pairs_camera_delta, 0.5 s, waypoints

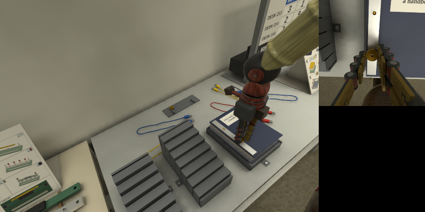R 300 111 594, 15 75 65, 81 -47 36, 22. Base. Camera 630, -15 -74 -65

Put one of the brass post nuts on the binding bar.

position x=+3 y=+9 z=+7 rotation rx=+0.1 ry=-0.1 rz=+0.0 grip=-22 | base forward=+0 left=+0 turn_left=+0.0
